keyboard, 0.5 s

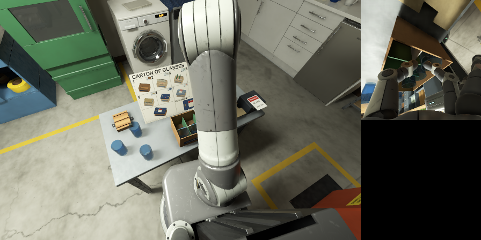R 129 668 428, -8 91 -41, 77 -20 -60, 13, tips 0 -19 176, 30 122 159, 0 17 178, -30 123 158. Base. Camera 773, 0 84 53, 100 0 0

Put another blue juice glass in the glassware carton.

> a6 r57 s1 i2 j2 x1 index 0 1 0 ring 0 2 -2
